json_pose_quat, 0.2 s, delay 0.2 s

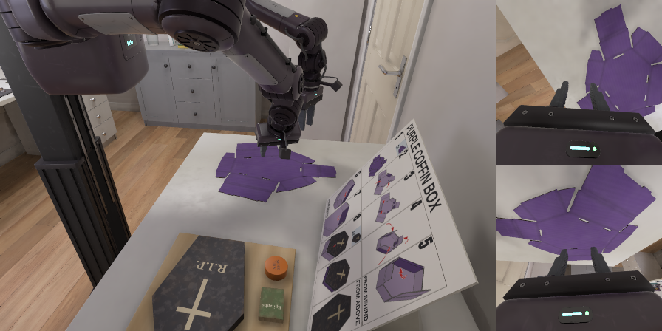R 474 -12 900, -8 53 -85, -99 -13 1, 44. L 603 148 910, 0 0 -100, -66 -75 0, 42. Base. Camera 388 -748 1320, 2 84 -54, 100 -3 -2
{"right": {"position": [0.474, -0.012, 0.900], "rotation": [0.179, -0.723, 0.633, 0.211], "gripper": 0.044}, "left": {"position": [0.603, 0.148, 0.910], "rotation": [0.000, -0.936, 0.353, 0.002], "gripper": 0.042}, "base": [0.000, 0.000, 0.000]}

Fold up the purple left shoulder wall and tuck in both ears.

{"right": {"position": [0.479, 0.001, 0.829], "rotation": [0.183, -0.723, 0.633, 0.208], "gripper": 0.038}, "left": {"position": [0.602, 0.148, 0.842], "rotation": [0.001, -0.935, 0.353, -0.001], "gripper": 0.000}}
